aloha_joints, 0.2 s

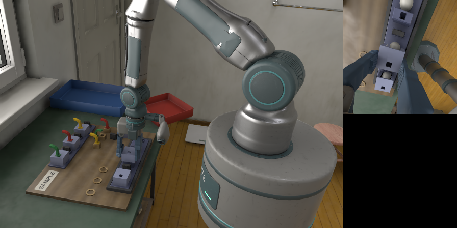R joints 43 55 121 -1 4 -112, 336 -289 75, -1 1 -100, -93 36 1, 48. Torso joints 349. Base. Camera 436 630 777, -21 -85 -49, -98 20 7
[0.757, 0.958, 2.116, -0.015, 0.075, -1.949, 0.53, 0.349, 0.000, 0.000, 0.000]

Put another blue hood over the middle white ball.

[0.753, 0.996, 2.091, -0.080, 0.071, -1.877, 0.43, 0.349, 0.000, 0.000, 0.000]
